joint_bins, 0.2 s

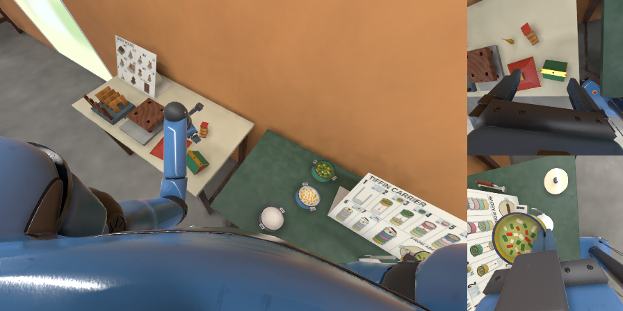R joints 77 -4 126 -10 -103 31, 127 -588 286, -9 -35 -93, -93 36 -5, 5. L joints 10 11 110 0 -100 126, 547 301 294, 35 7 -93, -64 -72 -29, 94. Torso joints 817. Base. Camera 95 12 965, 48 10 -87, 20 -98 0

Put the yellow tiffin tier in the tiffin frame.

132 122 120 130 142 126 0 128 128 127 128 128 128 255 128 128 128 128
